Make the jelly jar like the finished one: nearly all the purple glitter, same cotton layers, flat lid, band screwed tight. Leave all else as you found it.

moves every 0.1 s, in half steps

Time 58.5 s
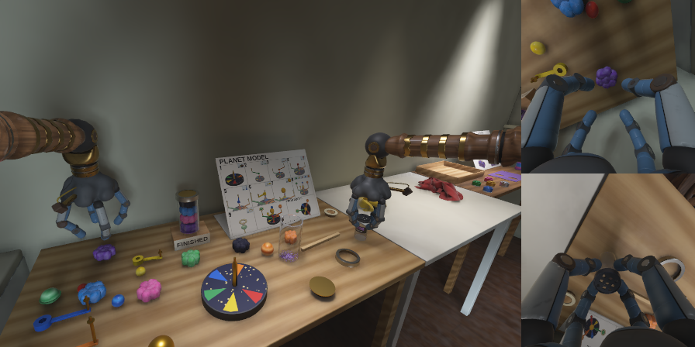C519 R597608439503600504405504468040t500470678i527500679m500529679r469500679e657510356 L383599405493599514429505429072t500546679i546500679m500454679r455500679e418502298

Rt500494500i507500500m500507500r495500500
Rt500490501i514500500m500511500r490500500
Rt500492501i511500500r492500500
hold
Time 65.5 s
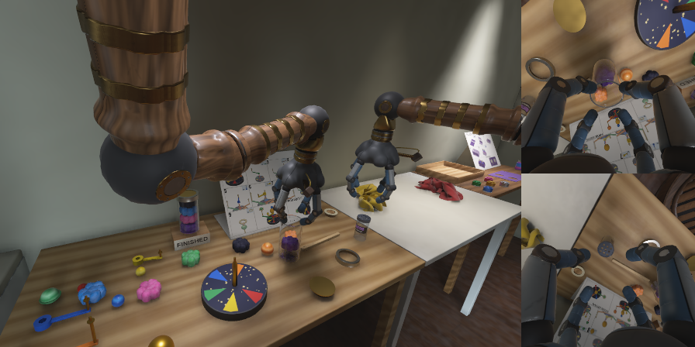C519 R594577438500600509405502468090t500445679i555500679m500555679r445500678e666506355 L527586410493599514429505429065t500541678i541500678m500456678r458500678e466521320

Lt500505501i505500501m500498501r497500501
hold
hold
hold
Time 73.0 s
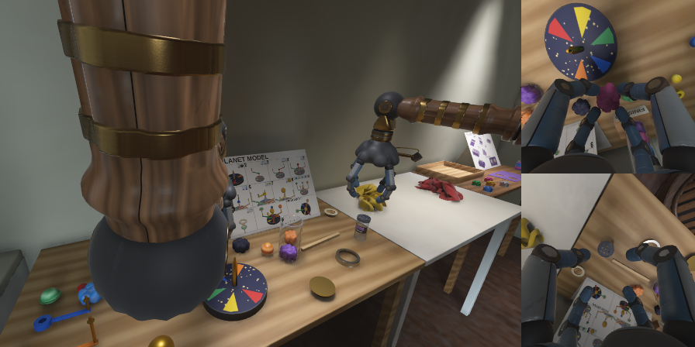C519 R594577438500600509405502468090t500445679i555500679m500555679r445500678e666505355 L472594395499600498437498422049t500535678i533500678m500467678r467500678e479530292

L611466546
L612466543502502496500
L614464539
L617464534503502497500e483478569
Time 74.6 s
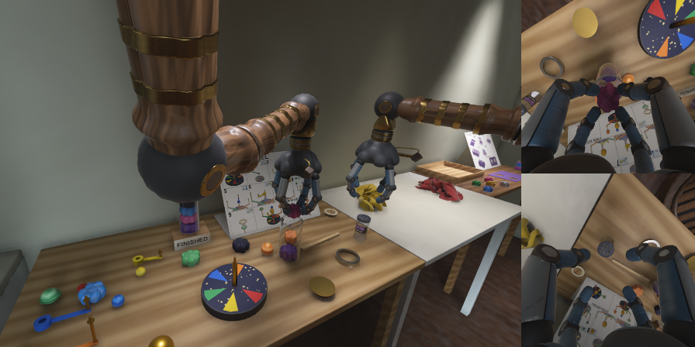C519 R594577438500600509405502468090t500445679i555500679m500555679r445500678e666505355 L528581411500600499435499424048t500535678i533500678m500467678r468500678e475521322

L497510497
L496526498
L496532498
L498528499t500495498m500507497r507501497
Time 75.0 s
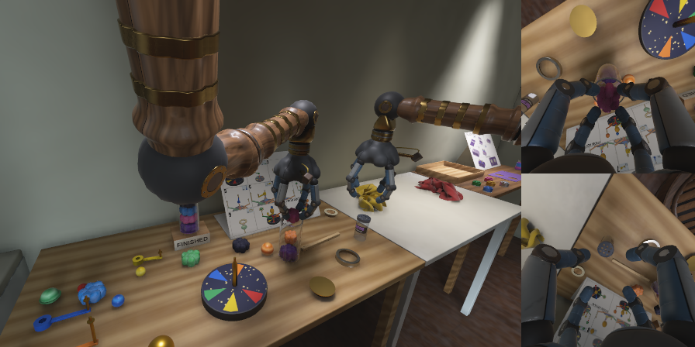C519 R594577438500600509405502468090t500445679i555500679m500555679r445500678e666505355 L527586412500600499435499424047t500535678i533500678m500468678r468500678e475521322

L499518497t500498499i497500499m500503499r503500499
Lt500501500i501500500m500499500r499500500
Lt500501500r499500500
Lt500502500i502500500m500498500r498500500
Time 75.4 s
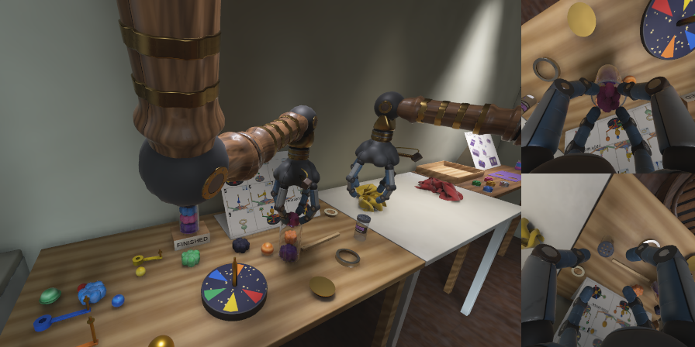C519 R594577438500600509405502468090t500445679i555500679m500555679r445500678e666505355 L527588412500600499435499424050t500536678i535500678m500466678r466500678e476522321

Lt500502500i502500500m500498500r498500500
Lt500504500i505500500m500495500r495500500
Lt500507500i508500500m500492500r491500500
Li507500500m500492500
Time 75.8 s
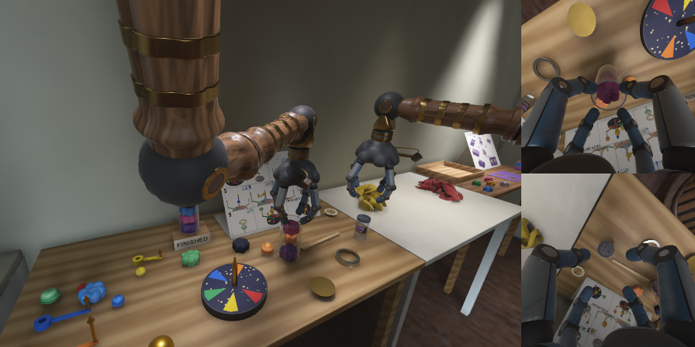C519 R594577438500600509405502468090t500445679i555500679m500555679r445500678e666505355 L527588412500600499435499424060t500541678i539500678m500461678r461500678e476522321

Lt500503501m500494501
hold
Li501500500
hold
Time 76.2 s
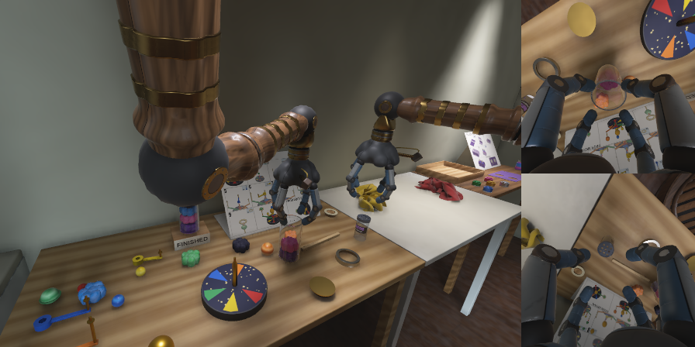C519 R594577438500600509405502468090t500445679i555500679m500555679r445500678e666505355 L527588412500600499435499424069t500544679i544500678m500456679r456500679e476522321

hold
hold
hold
hold
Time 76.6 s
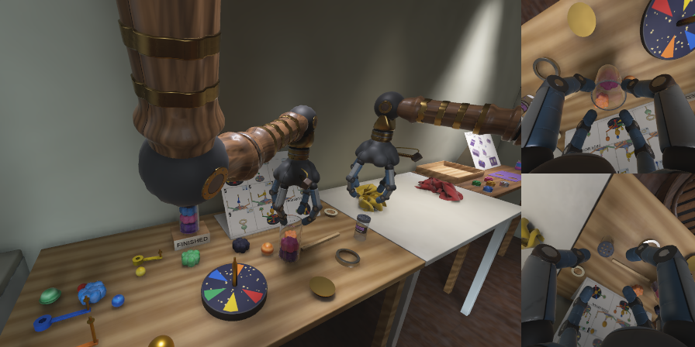C519 R594577438500600509405502468090t500445679i555500679m500555679r445500678e666505355 L527588412500600499435499424069t500544679i544500678m500456679r456500679e476522321

hold
hold
hold
hold
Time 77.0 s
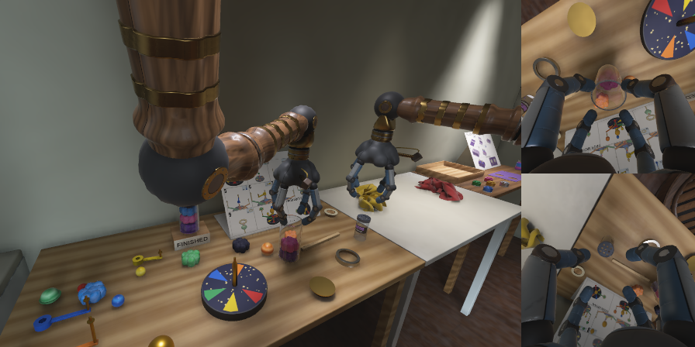C519 R594577438500600509405502468090t500445679i555500679m500555679r445500678e666505355 L527588412500600499435499424069t500544679i544500678m500456679r456500679e476522321

hold
hold
hold
hold
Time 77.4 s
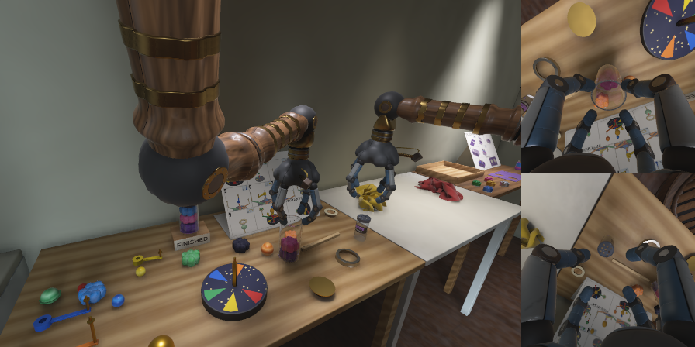C519 R594577438500600509405502468090t500445679i555500679m500555679r445500678e666505355 L527588412500600499435499424069t500544679i544500678m500456679r456500679e476522321

L493476497502498501500t500502500i502500500m500499500r498500500
L481460498502494501500
L444476496501482503500t500501500m500499500e483502490
L406500494500472504500
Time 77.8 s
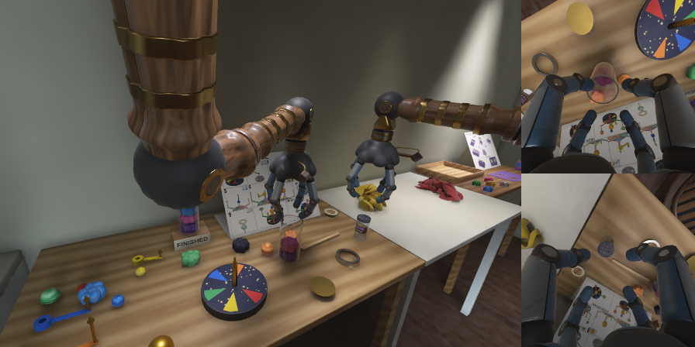C519 R594577438500600509405502468090t500445679i555500679m500555679r445500678e666505355 L521583412498600500440499420071t500546679i546500679m500455679r454500679e474522319

L384512493502466505500
L379514491504462506500
L381514485504460506500
L384514480503460508500
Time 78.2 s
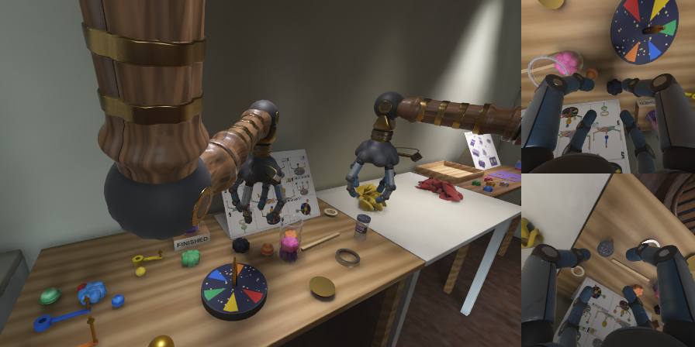C519 R594577438500600509405502468090t500445679i555500679m500555679r445500678e666505355 L495586410495600502465500406071t500546679i546500679m500455679r454500679e473526308

L384516475503460508500
L384516471506460507500
L384514464506460507500
L385514458506460507500
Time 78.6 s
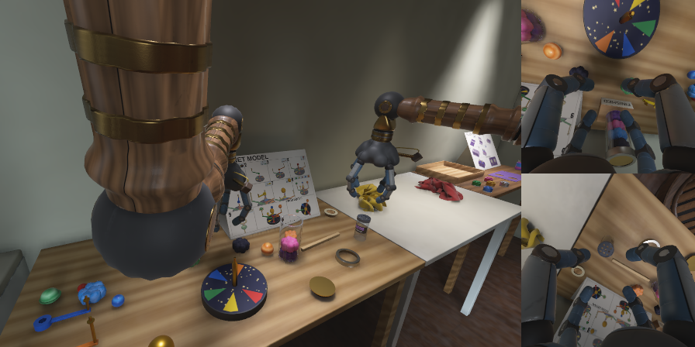C519 R594577438500600509405502468090t500445679i555500679m500555679r445500678e666505355 L470589404491600503495502400071t500546679i546500679m500455679r454500679e476529298

L387514455508458506500
L389514454510458507500
L390514447510458507500
L392514444511458505500
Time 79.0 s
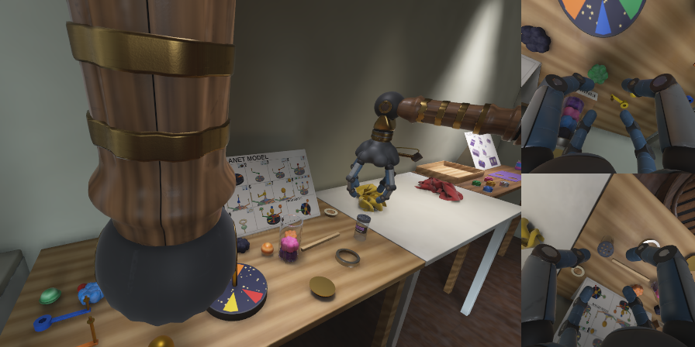C519 R594577437500600509405502468090t500445679i555500679m500555679r445500678e666505355 L448592395487599505523508403071t500546679i546500679m500455679r454500679e482531289

L392514442512458503500
L395514441512460503500
L397514437512460503500
L398514434512458503500
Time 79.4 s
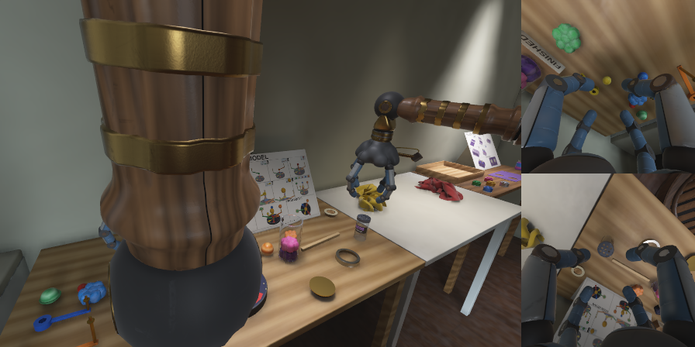C519 R594577438500600509405502468090t500445679i555500679m500555679r445500678e666505355 L421596381483598510555518418071t500546679i546500679m500455679r454500679e487532285

L401512433512460503500
L410512437513464501500
L430510450511472501500
L453506468505480503500
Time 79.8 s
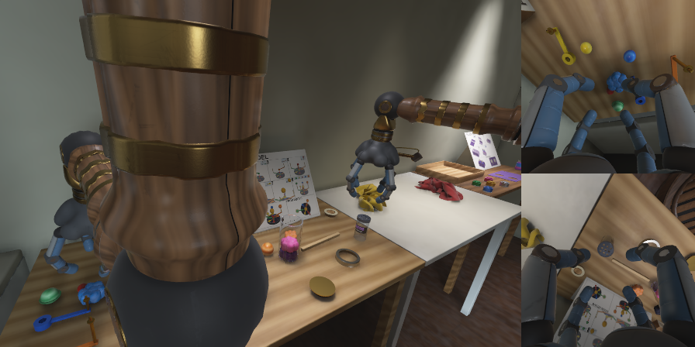C519 R594577437500600509405502468090t500445679i555500679m500555679r445500678e666505355 L402599368480597514575524438071t500546679i546500679m500455679r454500679e488532283

L477502483503490503500
hold
L499498497500500500500
hold
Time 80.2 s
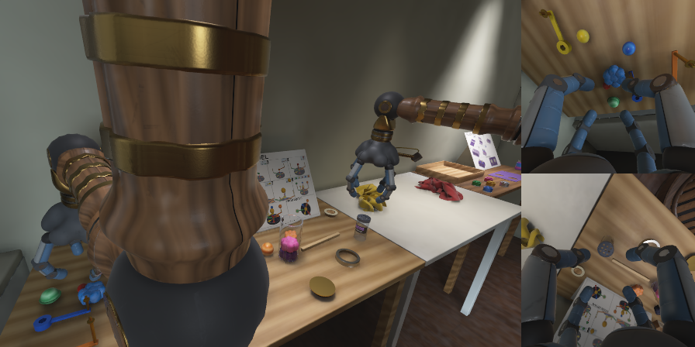C519 R594577438500600509405502468090t500445679i555500679m500555679r445500678e666505355 L399599366478597514577526442071t500546679i546500679m500455679r454500679e488532282

L498504499
L498526499495506491500
L498548499491510485500
L498564499492510483500
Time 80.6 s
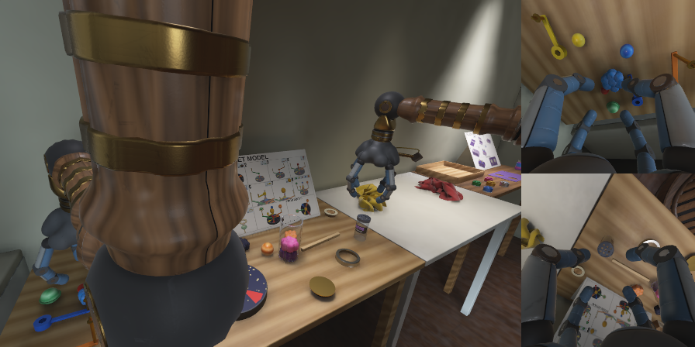C519 R594577437500600509405502468090t500445679i555500679m500555679r445500678e666505355 L399605366484598511576519438071t500546679i546500679m500455679r454500679e483532284

L498568499494510484500
L496556498
L499540497
L503522497
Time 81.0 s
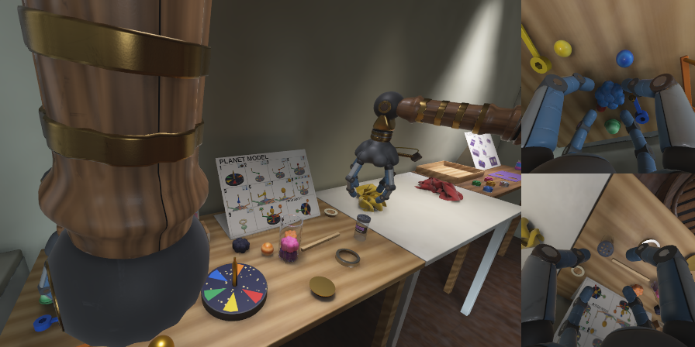C519 R594577438500600509405502468090t500445679i555500679m500555679r445500678e666505355 L399618366492599508574512434071t500546679i546500679m500455679r454500679e476531286

hold
hold
Lt500497500i498500500m500503500r502500500
Lt500494500i496500500m500505500r504500500
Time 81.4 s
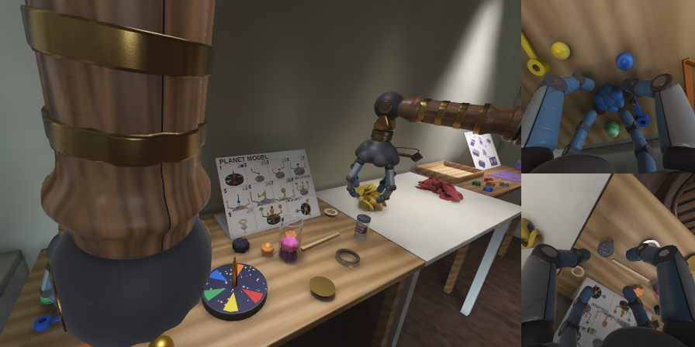C519 R594577437500600509405502468090t500445679i555500679m500555679r445500678e666505355 L399619366491599509574512434070t500545679i546500679m500455679r454500679e476531286

Lm500505500r504500500
Lt500494500i496500500m500505500r504500500
Lt500494500i496500500m500505500r504500500
Lt500494500i496500500m500505500r504500500
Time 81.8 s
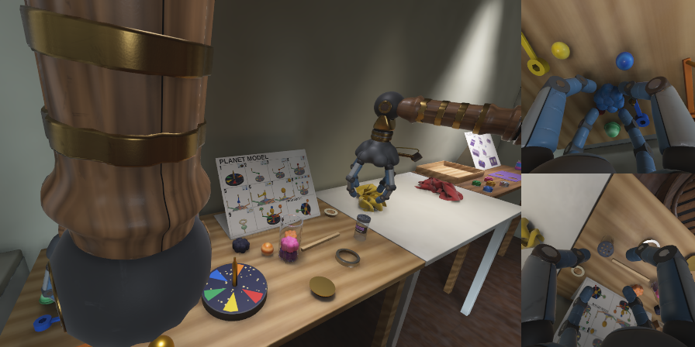C519 R594577437500600509405502468090t500445679i555500679m500555679r445500678e666505355 L399619366491599509574512434056t500537679i541500679m500461679r459500679e477531286

Lt500494500i496500500m500505500r504500500
Lt500500499i496500500m500500499r501500500
L498498499i496500500m500500499r499500500
Li496500500
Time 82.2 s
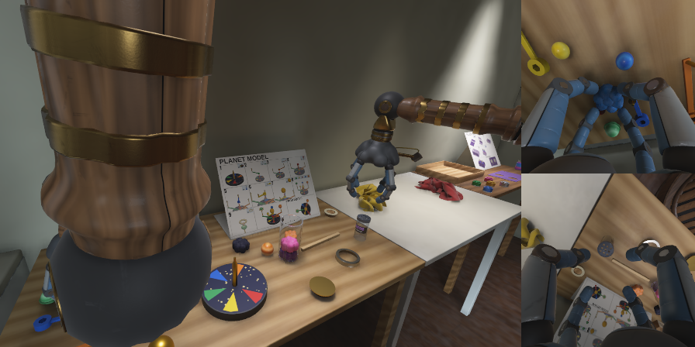C519 R594577437500600509405502468090t500445679i555500679m500555679r445500678e666505355 L399618366491599509574512434055t500536679i536500679m500462679r460500679e476531286

Li496500500
Lt500496499i497500499m500504499r505500499
Lt500493498i493500497m500508497r510500497
Lt500491496i490500495m500512495r513500495
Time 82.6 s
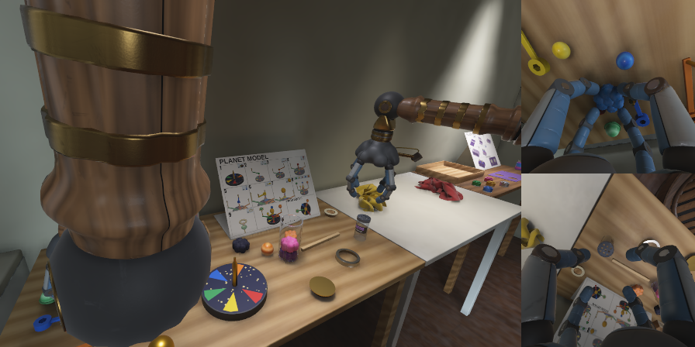C519 R594577437500600509405502468090t500445679i555500679m500555679r445500678e666505355 L399618367491599509574512434052t500535679i535500679m500464678r461500679e476531286

Lt500492497i489500495r511500496
Lm500509497
Li491500496
hold
hold
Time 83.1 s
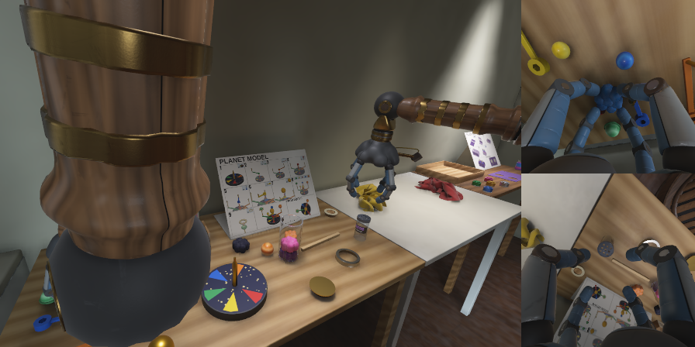C519 R594577438500600509405502468090t500445679i555500679m500555679r445500678e666505355 L399618367491599509574512434049t500534678i533500678m500465678r463500678e476531286

L501474498
L504446500500502500500
L519434511500512500500
L539434525498522499500
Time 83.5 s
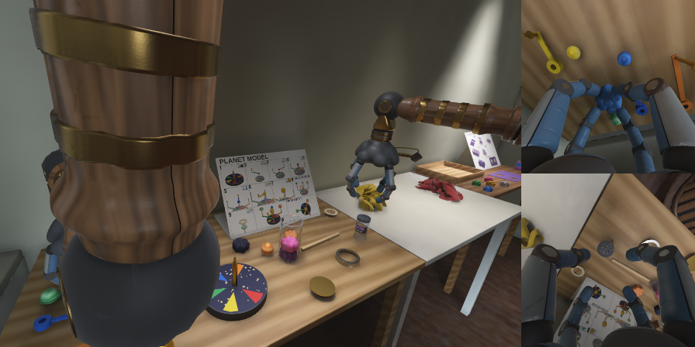C519 R594577437500600509405502468090t500445679i555500679m500555679r445500678e666505355 L402607368492599510570513430048t500533678i533500677m500465678r464500678e478531286

L565442541498534499500
L585454554498546499500
L596462559498552499500
L599464557497552497500
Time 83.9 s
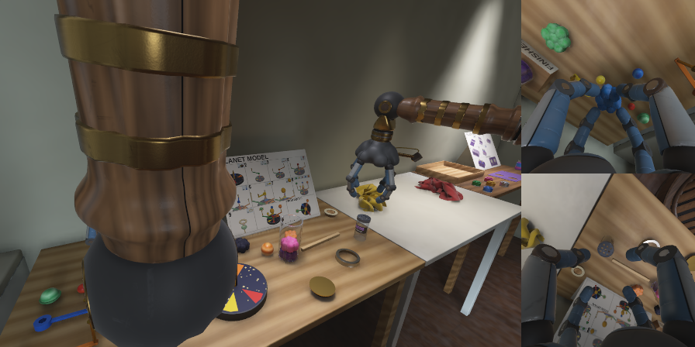C519 R594577438500600508405502468090t500445679i555500679m500555679r445500678e666505355 L421597381495599510541511410047t500533678i533500677m500466678r464500678e482531286

L599466552497552497500
L601468549499552497500
L604472546499550497500i492502497m500509497r508502497
L606474542499550497500
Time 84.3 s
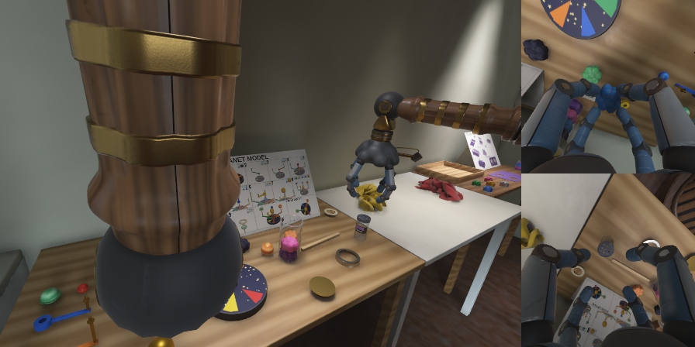C519 R594577438500600509405502468090t500445679i555500679m500555679r445500678e666505355 L444590392500600509504509401047t500533678i532500677m500466678r465500678e483531288

L608474539502550496500
L607474536502550496500
L607476531501550498500
L609476530501550498500
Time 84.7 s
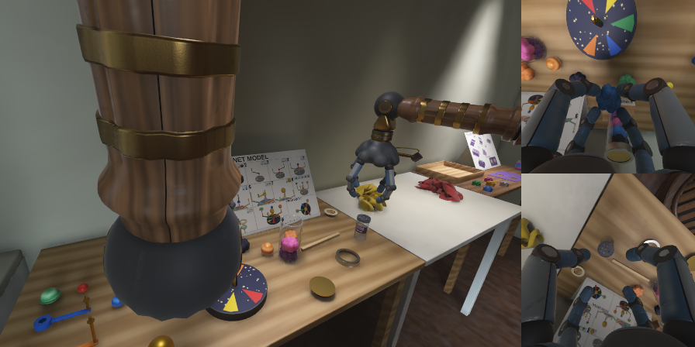C519 R594577438500600509405502468090t500445679i555500679m500555679r445500678e666505355 L469585400504600509465510407046t500533678i532501677m500467678r465501678e482531291

L611478527502550496500e481494527
L610480524502548496500
L611482522502548496500
L613484521503548497500
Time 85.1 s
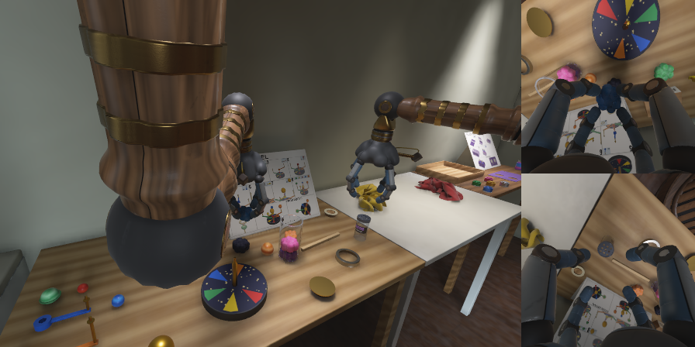C519 R594577438500600509405502468090t500445679i555500679m500555679r445500678e665505355 L495581406508599507433511427046t500533678i532501677m500467678r465501678e479530298

L613486517503548499500
L614486515501548498500
L611486516502546496500
L601490515502542496500
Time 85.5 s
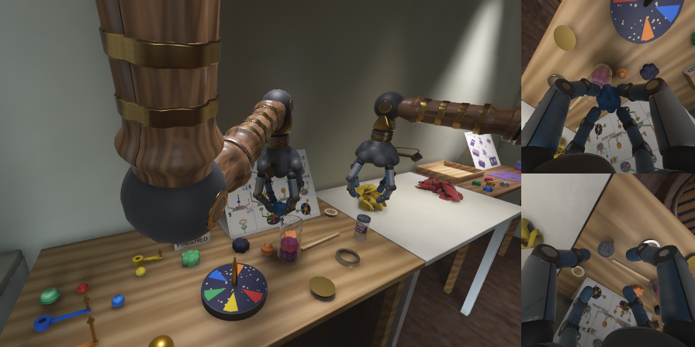C519 R594577438500600509405502468090t500445679i555500679m500555679r445500678e665505355 L520578410510599504411511455046t500533678i532501677m500467678r465501678e477526309

L568504509502528496500e489484543
L533514504502514496500
L509510500
hold
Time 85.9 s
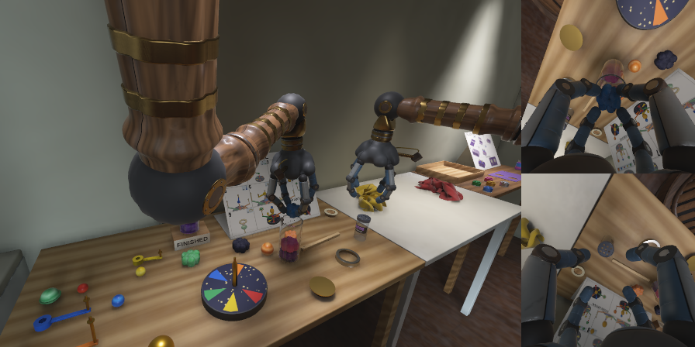C519 R594577438500600509405502468090t500445679i555500679m500555679r445500678e666505355 L527580411511599503407512465046t500533678i532501677m500467678r465501678e476524315

hold
hold
hold
L499500497
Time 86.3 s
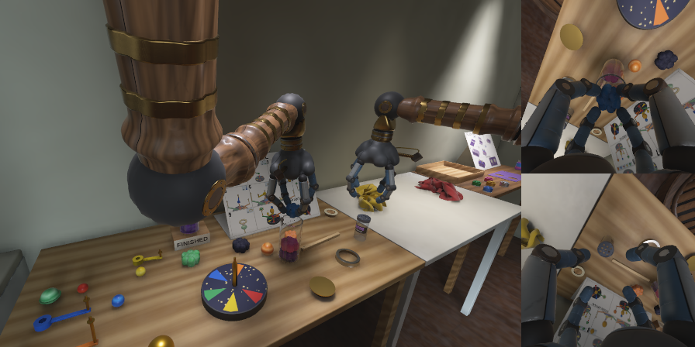C519 R594577438500600509405502468090t500445679i555500679m500555679r445500678e666505355 L527580411512599503407512465046t500533678i532501677m500467678r465501678e476524314

hold
L497510497i493501497m501507497r507501497
L497522497
L498526495
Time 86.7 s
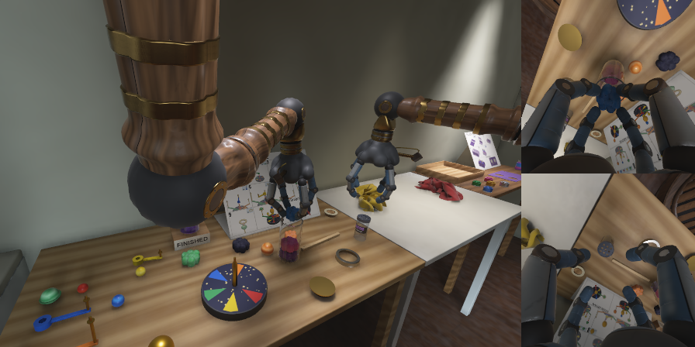C519 R594577438500600509405502468090t500445679i555500679m500555679r445500678e666505355 L527583411512599503407512464046t500533678i532501677m501467677r465501678e476525314

L499526497t500495498i494500498m501506498r506501498
L499516497t500498499i498500499m500502499r502500499
Lt500501500i501500500m500499500r499500500
Lm500499500r499500500
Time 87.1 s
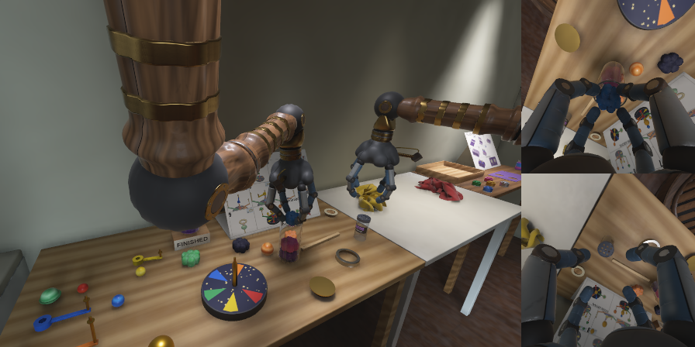C519 R594577438500600509405502468090t500445679i555500679m500555679r445500678e666505355 L527587411512599503407512464048t500534678i533501678m501466678r464501678e476525313

Lt500502500i501500500m500498500r498500500
Lt500502500i502500500m500498500r498500500
Lt500505500i505500500m500495500r496500500
Lt500508500i508500500m499492500r493500500
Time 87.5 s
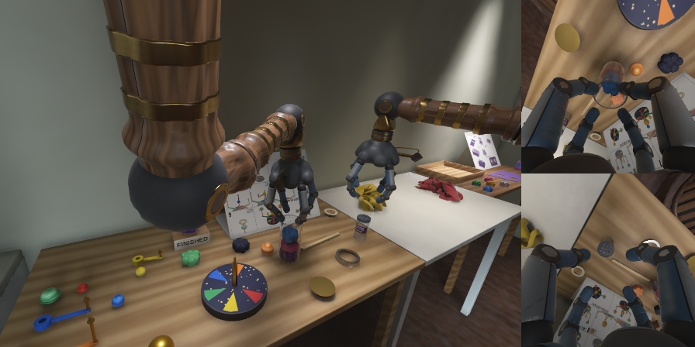C519 R594577438500600509405502468090t500445679i555500679m500555679r445500678e665505355 L527587411512599503407512464053t500537678i536501678m501464678r461501678e476525313

Li508499501m499493501r494500501
Lt500505501i506499501m499495501
Lm500497501
hold
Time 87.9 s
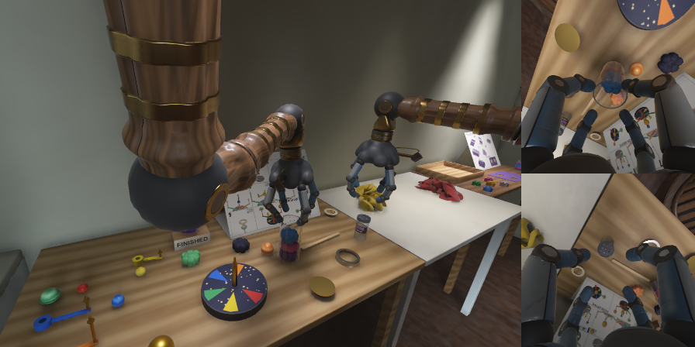C519 R594577438500600509405502468090t500445679i555500679m500555679r445500678e665505355 L527587411512599503407512464069t500545679i544500679m500456679r456501679e476525313

hold
Li501500500
hold
hold
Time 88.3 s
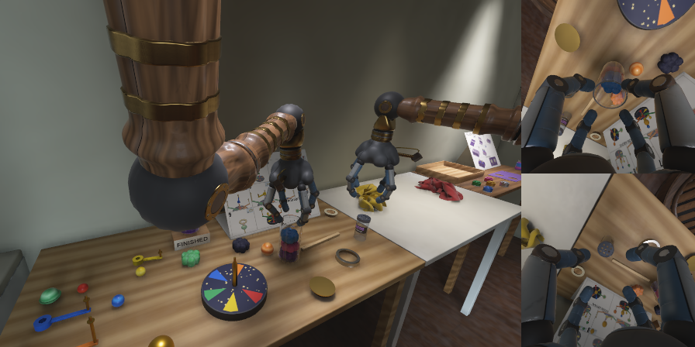C519 R594577438500600509405502468090t500445679i555500679m500555679r445500678e665505355 L527587411512599503407512464069t500545679i544500679m500456679r456501679e477525313

hold
hold
hold
hold
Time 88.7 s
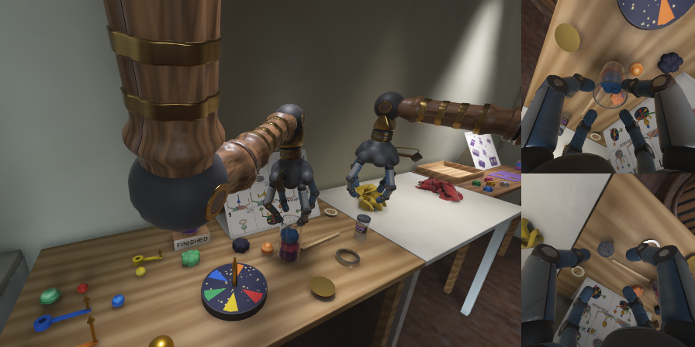C519 R594577438500600509405502468090t500445679i555500679m500555679r445500678e665505355 L527587411512599503407512464069t500545679i545500679m500456679r456501679e477525313

hold
hold
hold
hold
